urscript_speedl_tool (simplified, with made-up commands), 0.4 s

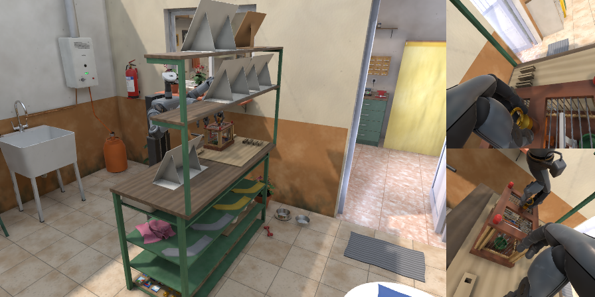R -171 683 2303, -1 100 0, 69 1 73, 70, tips 16 3 124, 28 90 125, 6 90 125, -13 40 66. L -35 712 2513, -1 100 0, -99 -1 -14, 22, tips 17 -27 124, 25 -66 125, 6 -64 125, -14 -43 56. Base. Camera 1857, 0 36 93, 100 0 0

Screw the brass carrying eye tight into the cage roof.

right: speedl(in_tool([0.000, 0.000, 0.000, 0.00, 0.00, 0.00]), a=5)
right: rq_move(69)
right: set_thumb([0.000, 0.000, 0.000])
right: set_index([0.000, 0.000, 0.000])
right: set_middle([0.000, 0.000, 0.000])
right: set_ring([0.000, 0.000, 0.000])
left: speedl(in_tool([-0.002, -0.002, 0.001, 0.00, 0.00, -1.81]), a=5)
left: rq_move(163)
left: set_thumb([0.000, 0.012, 0.000])
left: set_index([0.003, -0.012, 0.000])
left: set_middle([0.000, -0.018, 0.000])
left: set_ring([0.000, 0.004, 0.020])
set_base([0.000, 0.000, 0.000])
